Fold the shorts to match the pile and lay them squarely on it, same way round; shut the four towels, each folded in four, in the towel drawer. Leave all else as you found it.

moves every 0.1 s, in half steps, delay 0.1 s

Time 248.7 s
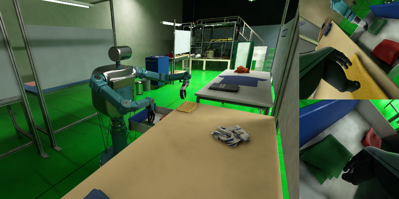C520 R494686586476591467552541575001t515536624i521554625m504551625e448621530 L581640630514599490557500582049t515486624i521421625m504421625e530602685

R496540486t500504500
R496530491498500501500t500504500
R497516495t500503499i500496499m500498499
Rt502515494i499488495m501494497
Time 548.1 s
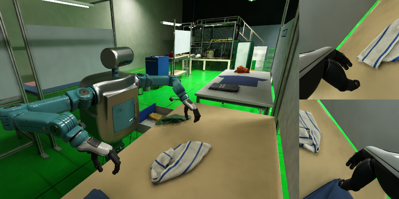C520 R457615368514599497597486480044t515517624i521576625m504576625e361575400 L565632494507600493432510573044t515483624i521424625m504424626e545588589

hold
R516504510501506502500t500503500i500498500 L499504489500496500500t500495500i500505500m500505500
R535512523502512504500t500507499i500495499m500498500 L500510480500492500500
R551520533502518504500t500503500i500498500m500499500 L500518471501488502500i500505500m500505500
R560524538502522504500t500499500i500501500 L500520467504486503500t500498500i500501500m500502500
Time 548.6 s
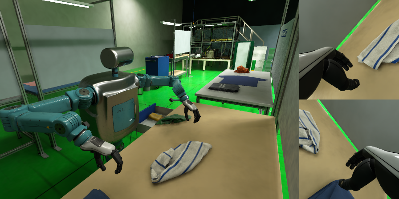C520 R460616371512599497596487475040t515520624i521574625m504576625e363576398 L565633492507600493431510571037t515479624i521428625m504427626e546589587

R567530544502526504500t500497501 L498524463504484503500t501486497i500508498m500505498e515512448
R572536545503528505500 L500528462504484503500t499500500i501500500m500501500
R572544545503530505500e585546469 L501530464501484502500t500491498i500506499m500504499
R570550545503530505500 L500534467502482504500t499505501i500497501m500499501
